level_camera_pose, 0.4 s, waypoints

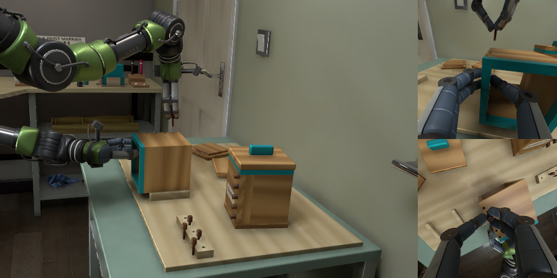R -81 284 1204, 10 99 -14, -4 -14 -99, 3, tips 0 -9 145, 12 10 146, -12 11 146. L -166 383 1172, 90 0 43, 43 2 -90, 5, tips 0 11 143, 12 -12 145, -12 -11 145. Base. Camera 1296, 2 28 96, 100 -6 0
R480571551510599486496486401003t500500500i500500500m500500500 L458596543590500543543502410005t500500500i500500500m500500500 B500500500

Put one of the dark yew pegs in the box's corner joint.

R480571552510599486496487401001t500502499i500500501m500499500 L458596543591500542542502409000t500484493i500519491m500517492
